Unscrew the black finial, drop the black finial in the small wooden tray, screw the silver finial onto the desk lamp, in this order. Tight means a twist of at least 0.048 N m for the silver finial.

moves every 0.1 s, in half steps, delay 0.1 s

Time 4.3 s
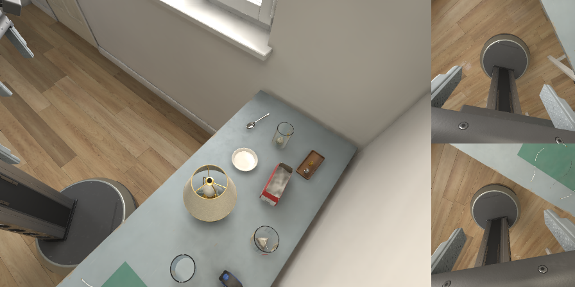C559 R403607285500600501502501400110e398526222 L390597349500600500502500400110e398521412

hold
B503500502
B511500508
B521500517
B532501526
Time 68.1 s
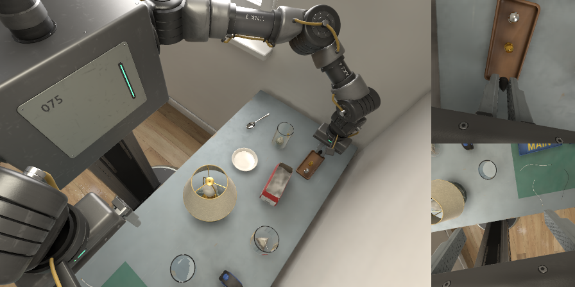C559 R457607260500600500437501422110e413526215 L603701356500600500427500568013e564596389

L498510499
L498522499
L498536499
L499540497
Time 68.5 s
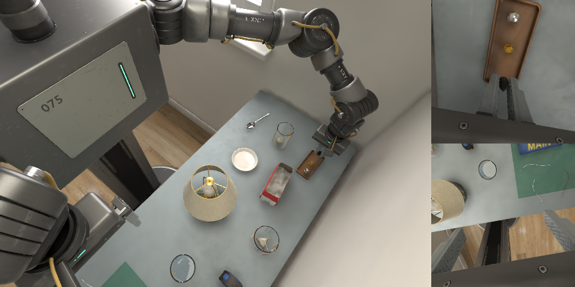C559 R457607260500600500437501422110e413526215 L603706356500600500427500568013e564599388

L498538499
L500532500500498500500
L500522500
L500514500500500500515
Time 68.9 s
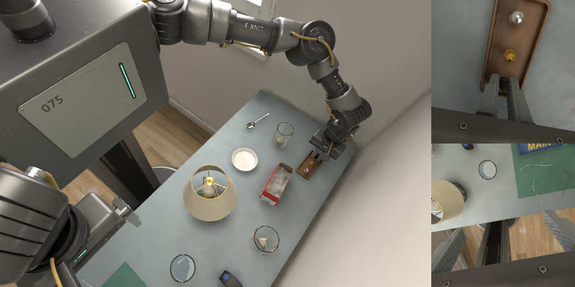C559 R457607260500600500437501422110e413526215 L603712356500600500426500568013e563604385

L500504500500500500507
L500502500
hold
hold
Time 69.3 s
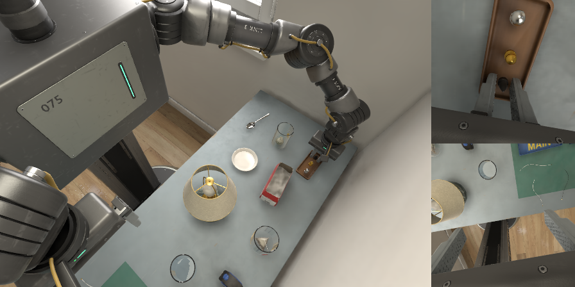C559 R457607260500600500437501422110e413526215 L603713356500600500426500568020e563605384

hold
L500488500
L498474499
L491458488
L480452475
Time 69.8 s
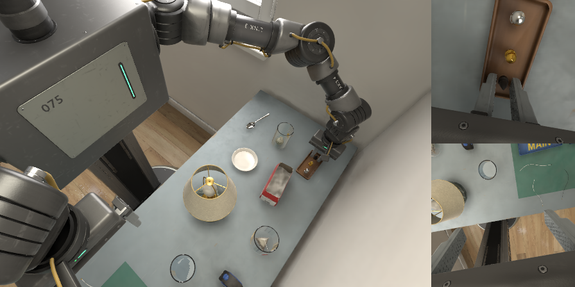C559 R457607260500600500437501422110e413526215 L603709356500600500426500568020e563601386

L466466458
L456484448
L455496445
L460500452e499496481
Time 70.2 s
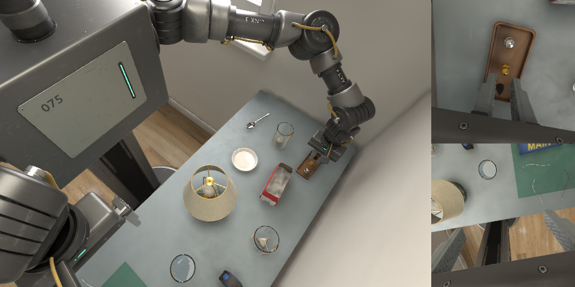C559 R457607260500600500437501422110e413526215 L596703347500600500427500568020e564598385

L469500465e500494479
L479500477
hold
hold
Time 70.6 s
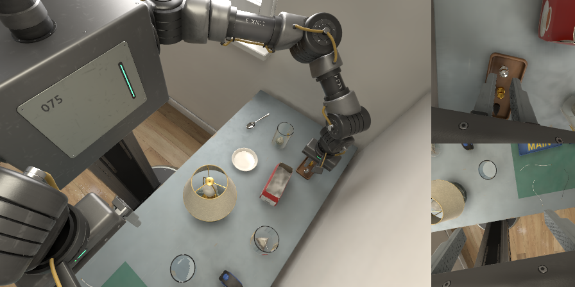C559 R457607260500600500437501422110e413526215 L590703340500600500426500568020e564597382

L500500500
hold
hold
L500514500
L500526500
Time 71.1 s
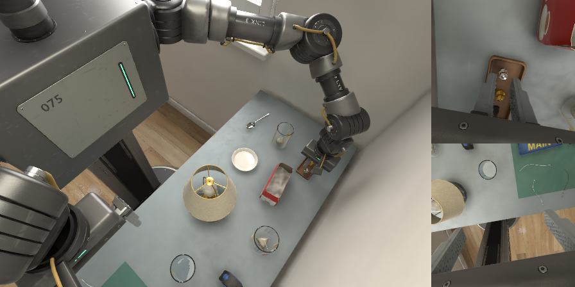C559 R457607260500600500437501422110e413526215 L590704340500600500426500568020e564598382

L497536501
L500536500
L499530502
L500518500
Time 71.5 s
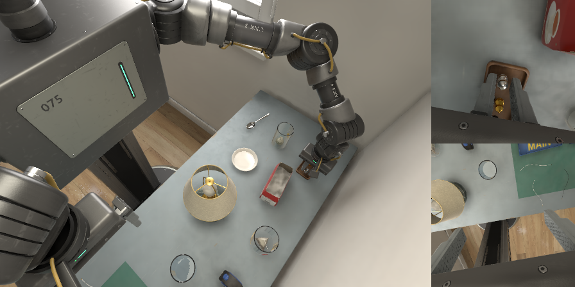C559 R457607260500600500437501422110e413526215 L590712341499600500426499568020e563603380

L500508500
hold
hold
L500500500500502500495
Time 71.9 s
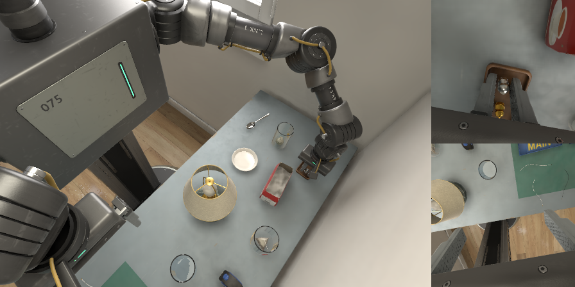C559 R457607260500600500437501422110e413526215 L590712341500600500426499568020e563604380

hold
L500500500500500500495
hold
L498500499500500500496
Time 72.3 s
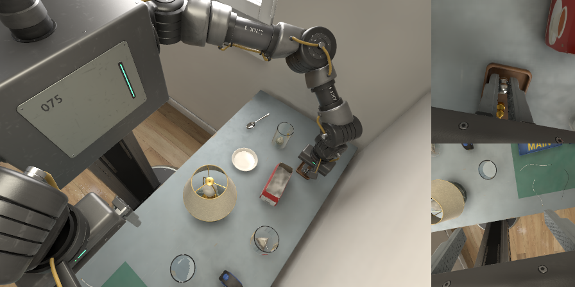C559 R457607260500600500437501422110e413526215 L590712341500600500427499568013e563604379

hold
L500498500500500500496
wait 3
L500484500
L498466499
L497436498
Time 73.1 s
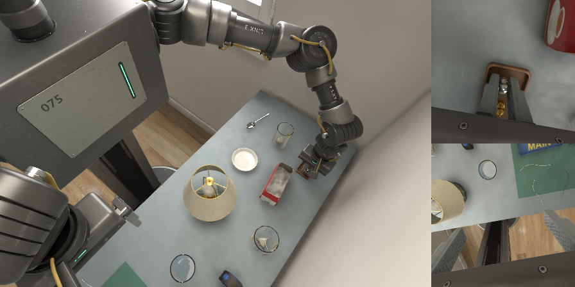C559 R457607260500600500437501422110e413526215 L590708340500600500427500568013e563602381

L490414497
L479398493500496500500
L462398490500492500500e506432531
L445400483500488500500
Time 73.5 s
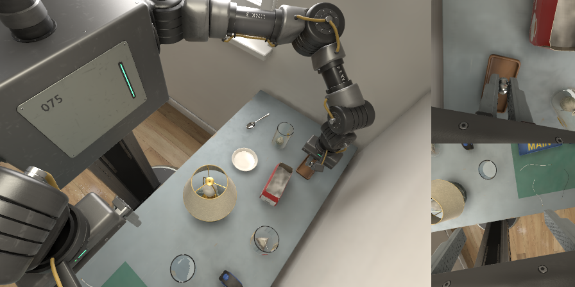C559 R457607260500600500437500422110e413526215 L585688339501600500424501565013e565590387

L434404479502484501500
L430410477501482503500
L429410476501480503500
L429410476501480503500e496434495
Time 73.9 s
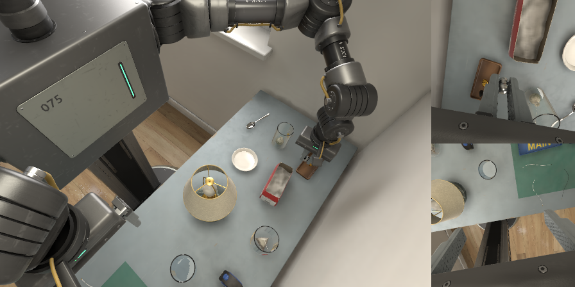C559 R457607260500600500437501422110e413526215 L573672335501600500418501557013e565580390

L429410476502480501500e492416482
L424412476502480501500e488412477
L421418474501480503500e485422473
L411428471501480503500e483428465
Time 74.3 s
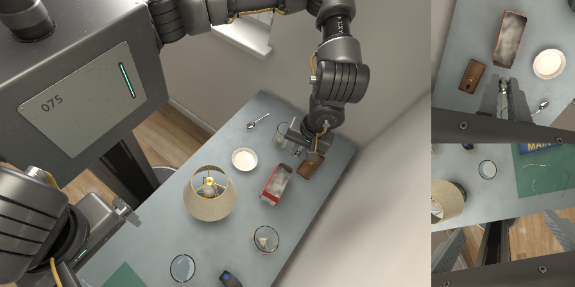C559 R457607260500600500437501422110e413526215 L559655330501600500411501545013e563564387

L406440468501482503500e482438455
L397458467502482501500
L393472465501480503500
L390486463499480502500
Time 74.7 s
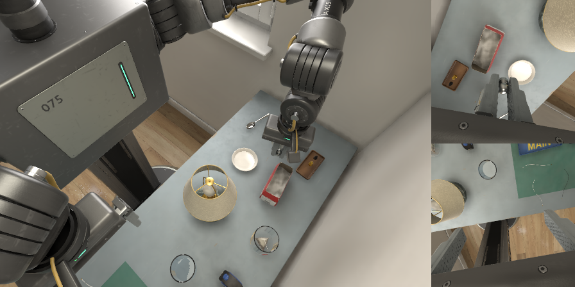C559 R457607260500600500437500422110e413526215 L539646324501600500406501533013e559554377

L388494462499480502500
L390500463502482501500e472484402
L388500462501482503500e462484396
L388500462499482502500e458484399
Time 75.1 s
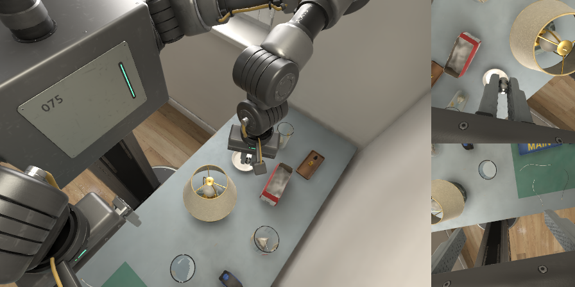C559 R457607260500600500437500422110e413526215 L514645316500600500402500519013e554551358

L393502465499480502500
L409514470499480502500
L432524478500482500500
L463530488500486500500
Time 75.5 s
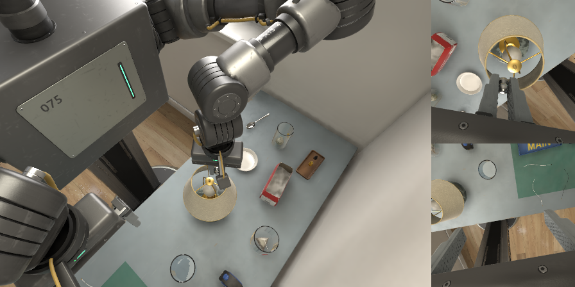C559 R457607260500600500437501422110e413526215 L498648310501600500400501506013e545551340

L484528496499488502500
L497518501
hold
hold
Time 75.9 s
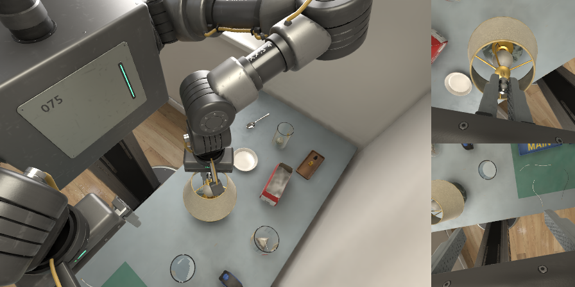C559 R457607260500600500437500422110e413526215 L497651310500600500400500502013e545555337

hold
hold
hold
L502510501500502500500
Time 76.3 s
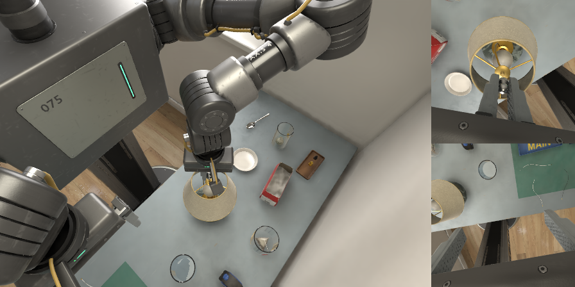C559 R457607260500600500437501422110e413526215 L497651310500600499400500502013e545555337

L502520501500504500500
L500524500500506500500
L500522500500508500500
L500516500500508500500
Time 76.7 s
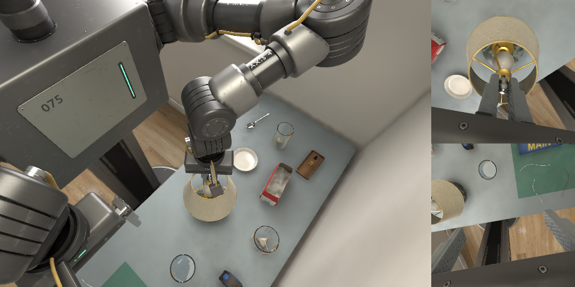C559 R457607260500600500437501422110e413526215 L497655310500600500400500506013e545558335

L500510500501514498500
L500504500500550500500
L500502500500592500500e500500500
L500502500500616500500
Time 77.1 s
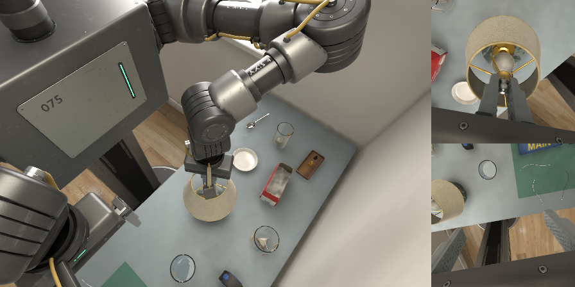C559 R457607260500600500437501422110e413526215 L497656310500600500412500547013e545560335

L500502500500624500500
L501502498500624500500e500500500
L501502498500622500500
L501502498500622500500
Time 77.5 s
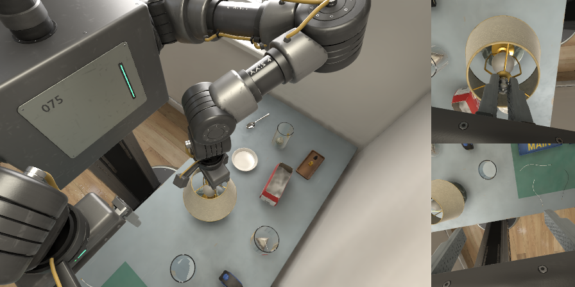C559 R457607260500600500437501422110e413526215 L497656310500600500467500594013e545559335

L501502498500622500500
L501502498500624500500e501502498
L501502498500624500500
L501502498500622500500
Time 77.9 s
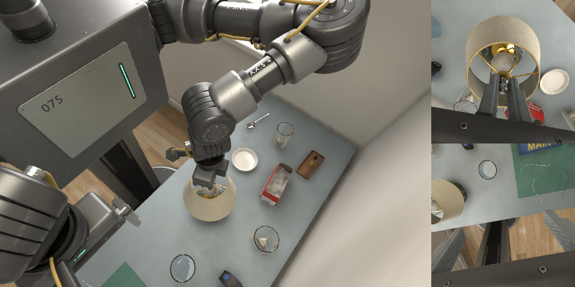C559 R457607260500600500437501422110e413526215 L497656310500600500549500587013e545560334

L501502498500622500500e501504498
L501502498500624500500
L499502497500624500500e499502497
L499502497500624500500
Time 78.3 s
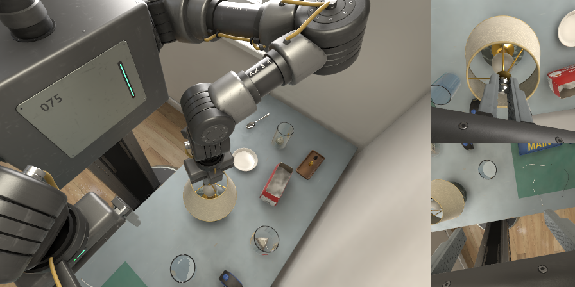C559 R457607260500600500437500422110e413526215 L497656310501600500599499510013e545561334

L499502497499622502500e499498502
L499502497499622502500
L498502499499624502500
L498502499500622500500
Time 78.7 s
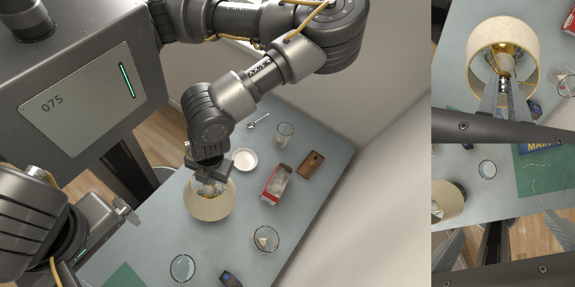C559 R457607260500600500437500422110e413526215 L497656310500600500580500440013e545561334

L498502499500622500500
L498502499499624502500e500502500
L498502499499626502500
L498502499500626500500
